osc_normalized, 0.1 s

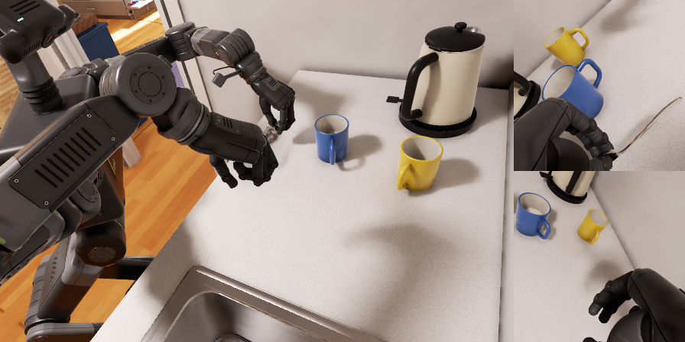R 358 -341 216, -6 2 -100, 99 -10 -6, 24, tips 15 27 124, 24 66 126, 6 66 125, -9 40 66, -21 39 59. L 504 -48 61, -2 -1 -100, -64 77 1, 0, tips 15 -40 124, 23 -52 125, 7 -52 125, -10 -43 56, -22 -42 51. Camera 322 -730 595, 11 72 -69, 94 -30 -16

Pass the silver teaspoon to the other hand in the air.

[0.116, 0.072, -0.042, 0.008, 0.035, -0.045, 0.50, 0.000, 0.000, 0.000, 0.000, 0.000, 0.000, 0.000, 0.000, 0.000, 0.000, 0.000, 0.000, 0.000, 0.000, 0.000, 0.020, -0.053, 0.063, -0.016, 0.010, 0.084, 1.00, 0.000, 0.000, 0.000, 0.000, 0.000, 0.000, 0.000, 0.000, 0.000, 0.000, 0.000, 0.000, 0.000, 0.000, 0.000]
